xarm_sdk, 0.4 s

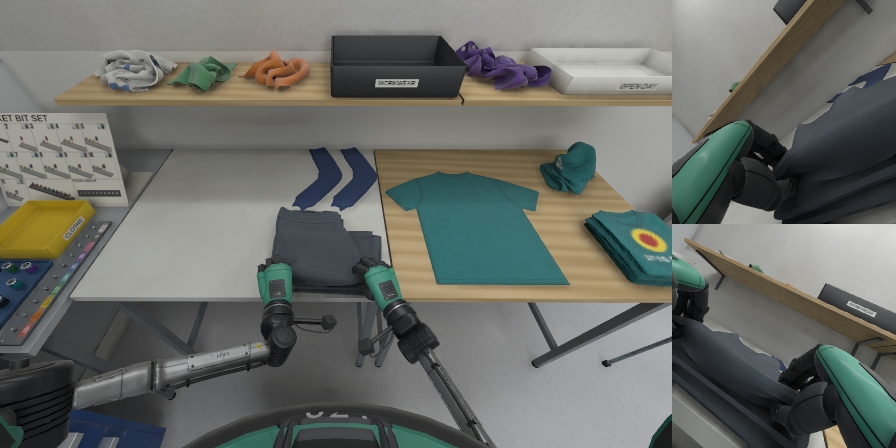R 447 -58 855, 63 37 -69, 68 18 71, 12, tips 16 33 124, 21 60 125, 4 60 125, -13 60 122, -28 61 109. L 456 135 858, 65 17 -74, -73 -10 -67, 11, tips 16 -35 124, 21 -61 125, 4 -60 125, -13 -60 122, -29 -61 109. Base. Head 0 48. Camera 82 -1 1468, 66 0 -75, 0 -100 0
right.set_servo_cartesian([446.9, -58.1, 855.3, 134.0, -7.7, 113.1])
right.set_gripper_position(105)
right.move_thumb(15.9, 33.1, 124.3)
right.move_index(20.7, 60.1, 125.2)
right.move_middle(3.8, 60.0, 124.7)
right.move_ring(-12.8, 59.7, 121.7)
right.move_little(-27.7, 61.1, 109.3)
left.set_servo_cartesian([456.4, 135.2, 857.6, -137.7, 3.6, -79.2])
left.set_gripper_position(97)
left.move_thumb(16.3, -34.8, 124.3)
left.move_index(20.9, -61.3, 125.4)
left.move_middle(4.1, -60.3, 125.1)
left.move_ring(-12.7, -60.2, 121.9)
left.move_little(-28.6, -60.9, 109.3)
base.move(0.0, 0.0, 0.0)
head.move(-0.1, 48.0)

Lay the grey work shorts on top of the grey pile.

right.set_servo_cartesian([445.5, -58.5, 860.4, 133.9, -7.7, 113.2])
right.set_gripper_position(239)
right.move_thumb(13.5, 22.6, 123.4)
right.move_index(20.7, 67.1, 124.9)
right.move_middle(3.8, 66.8, 125.0)
right.move_ring(-12.8, 67.5, 121.7)
right.move_little(-27.9, 69.6, 109.3)
left.set_servo_cartesian([455.7, 136.3, 861.0, -137.8, 3.8, -79.2])
left.set_gripper_position(256)
left.move_thumb(11.5, -20.8, 124.0)
left.move_index(20.2, -68.7, 124.1)
left.move_middle(4.1, -66.9, 125.1)
left.move_ring(-12.7, -68.0, 121.9)
left.move_little(-27.8, -69.8, 109.3)
base.move(0.0, 0.1, 0.0)
head.move(0.0, 48.0)
